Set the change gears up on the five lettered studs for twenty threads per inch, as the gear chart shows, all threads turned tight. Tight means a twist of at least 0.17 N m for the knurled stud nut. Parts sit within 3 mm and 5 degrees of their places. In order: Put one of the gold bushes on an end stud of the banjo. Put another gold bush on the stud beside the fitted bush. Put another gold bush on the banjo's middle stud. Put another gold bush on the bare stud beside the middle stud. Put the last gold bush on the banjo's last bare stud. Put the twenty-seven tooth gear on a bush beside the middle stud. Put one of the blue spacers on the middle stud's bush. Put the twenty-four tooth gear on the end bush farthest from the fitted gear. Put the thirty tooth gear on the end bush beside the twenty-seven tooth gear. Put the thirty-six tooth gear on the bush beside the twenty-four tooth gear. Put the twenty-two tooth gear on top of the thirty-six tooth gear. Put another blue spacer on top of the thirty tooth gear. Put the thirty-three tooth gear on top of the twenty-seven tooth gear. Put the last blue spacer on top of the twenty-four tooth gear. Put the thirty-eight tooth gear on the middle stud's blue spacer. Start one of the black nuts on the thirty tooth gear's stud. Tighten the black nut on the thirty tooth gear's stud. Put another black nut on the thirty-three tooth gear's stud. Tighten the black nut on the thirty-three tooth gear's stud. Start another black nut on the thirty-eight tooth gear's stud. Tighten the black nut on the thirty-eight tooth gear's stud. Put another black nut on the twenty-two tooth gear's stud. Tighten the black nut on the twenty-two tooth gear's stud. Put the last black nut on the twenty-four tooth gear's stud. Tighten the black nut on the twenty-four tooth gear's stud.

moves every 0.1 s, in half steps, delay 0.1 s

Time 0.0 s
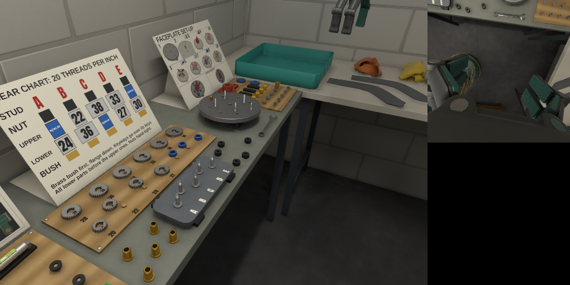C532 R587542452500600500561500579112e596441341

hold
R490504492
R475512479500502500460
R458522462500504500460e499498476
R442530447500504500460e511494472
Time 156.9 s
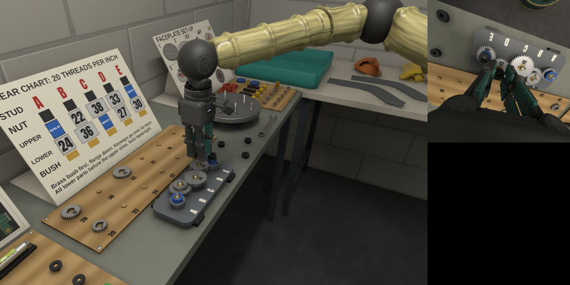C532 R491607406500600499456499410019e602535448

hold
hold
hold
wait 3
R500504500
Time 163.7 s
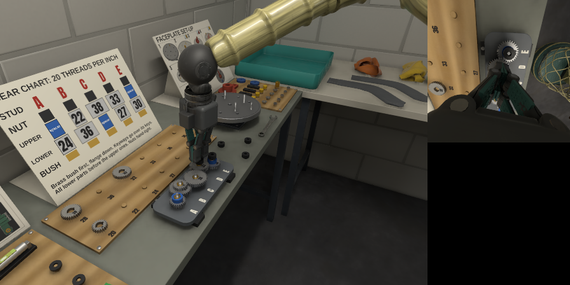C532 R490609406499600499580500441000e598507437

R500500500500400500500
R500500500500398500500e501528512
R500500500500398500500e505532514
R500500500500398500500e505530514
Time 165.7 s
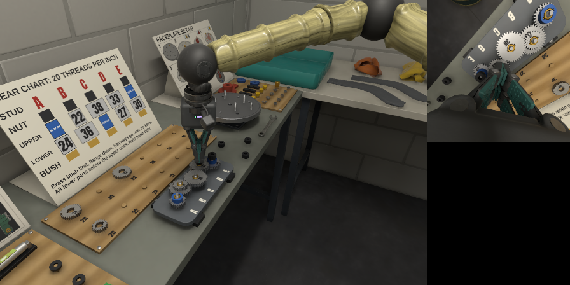C532 R491609406500600499401500485000e602532447

R500502498500456500500
hold
hold
R500506500500500500500
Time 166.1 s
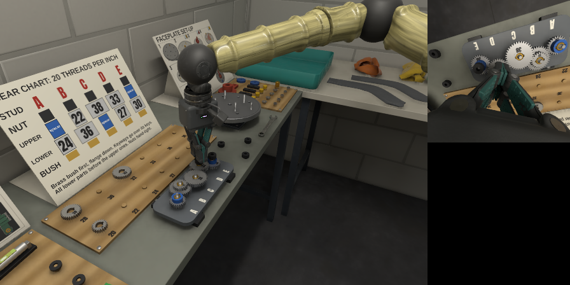C532 R490609406500600500415500448000e602533448

R500514500500506500500e500512502
R500512500500544500500e502508502
R500508500500584500500e498494498
R500508500500600500500e496488496
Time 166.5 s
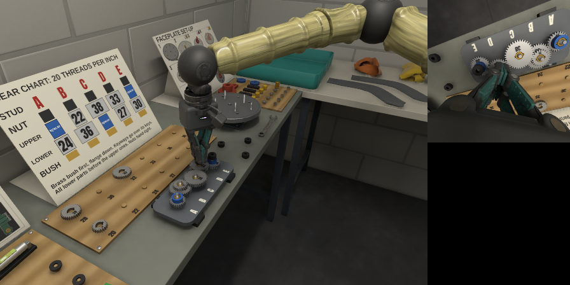C532 R490610406499600499408499461000e602534448

R500508500500602500500e498486496
R500508500500604500500e498486496
R500508500500604500500e496488496
R500508500500604500500e496488496
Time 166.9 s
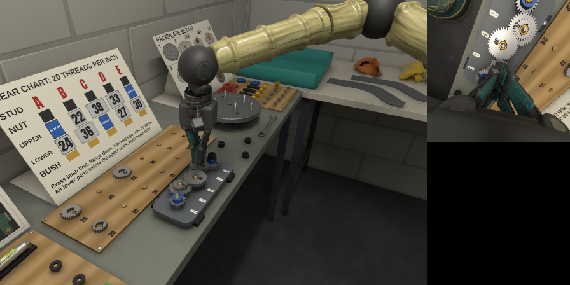C532 R491610406499600499406500535000e602531447

R500508500500604500500e496490496
R500508500500604500500e494486494
R498508500500604500500e492482492
R498508500500604500500e494486494
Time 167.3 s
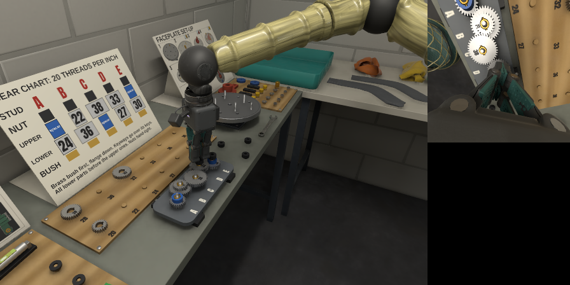C532 R491610406499600499459500591000e601527446

R498508500500604500500e496484494
R498508500500602500500e494480492
R498508500500602500500e494480492
R498508500500604500500e494482492
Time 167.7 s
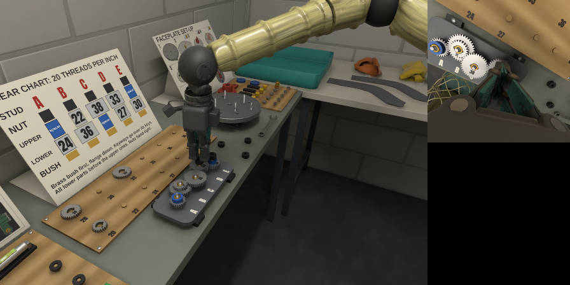C532 R491610406500600499536501593000e601523444

R498508500500606500500e492480490
R498508500500604500500e494480490
R498508500500604500500e494478490
R498508500500604500500e493476488
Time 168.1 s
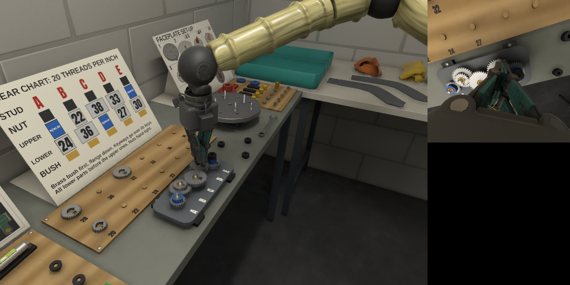C532 R491610406500600499591501541000e600518442

R498508500500604500500e493476488
R498508500500602500500e493476488
R498508500500602500500e493474486
R500508500500600500500e493474484
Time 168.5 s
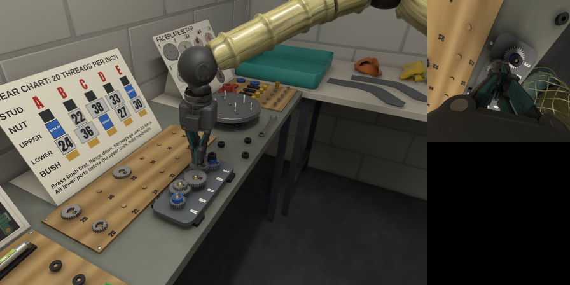C532 R491610406500600499593500464000e599512440

R500502500500564500500e495480488
R500494498500520500500
R500492498500466500500e504508506
R500494500500422500500e505524514
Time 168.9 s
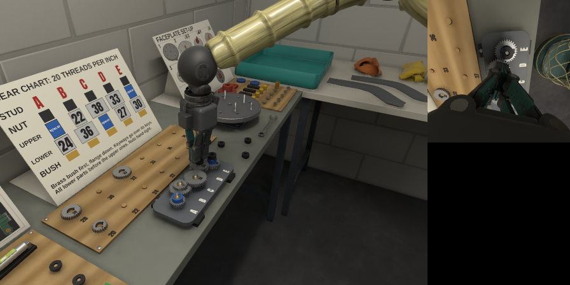C532 R491610406500600499567500426000e598507437

R498500502500402500500e505530516
R500502500500398500500e505530514
R500500498500398500500e507528514
R500500498500398500500e505528514
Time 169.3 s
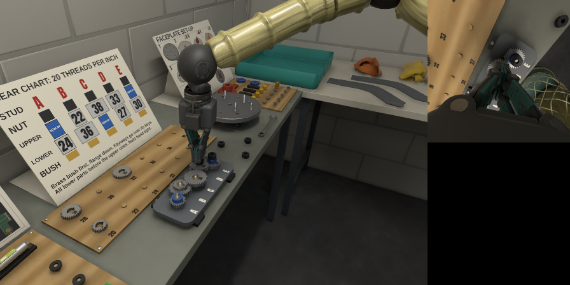C532 R491610406500600499600500495000e600515441

R500500500500398500500e503526512
R500502500500398500500
R498500498500398500500e504522508
R500498498500398500500e504526510
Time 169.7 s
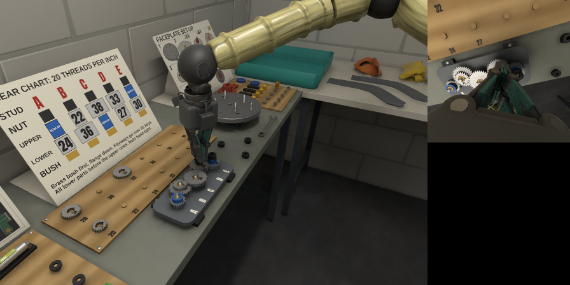C532 R491610406500600499581501559000e600519443

R500500500500400500500e506524510
R500500500500398500500e504522508
R500502500500398500500
R500500500500398500500e504518506
